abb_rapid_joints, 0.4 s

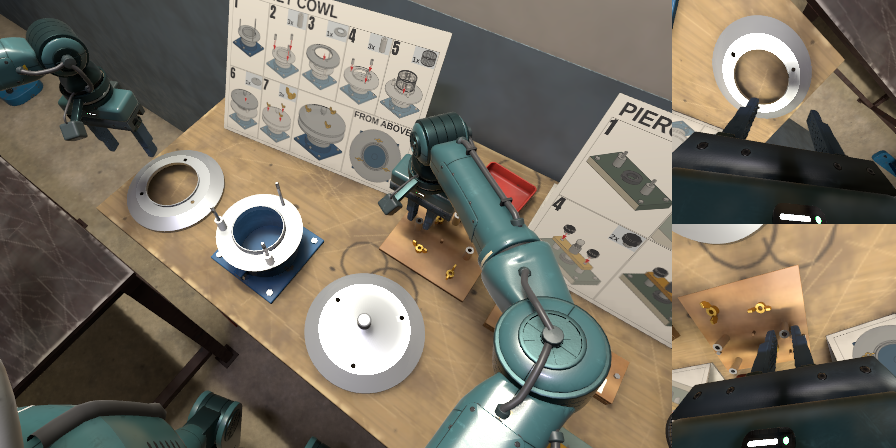R joints 95 25 -106 62 100 -80 51, 590 -186 47, 0 0 -100, 26 97 0, 21. L joints 118 52 -124 86 -72 80 -143, 509 342 118, 0 0 -100, -18 98 0, 68. Torso joints 370. Base. Camera 205 -221 690, 43 23 -87, 38 -92 -5
T_ROB_R: MoveAbsJ [95.0,25.0,-106.2,62.4,100.4,-79.8,50.7], vmax, fine, tool0;
T_ROB_R: g_MoveTo 21.0;
T_ROB_L: MoveAbsJ [117.9,51.8,-124.1,85.8,-72.0,80.1,-142.5], vmax, fine, tool0;
T_ROB_L: g_MoveTo 68.4;
Set_torso [370.4];
Set_base [0.0,0.0,0.0];

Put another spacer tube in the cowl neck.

T_ROB_R: MoveAbsJ [93.5,24.9,-106.3,62.2,99.6,-78.5,50.8], vmax, fine, tool0;
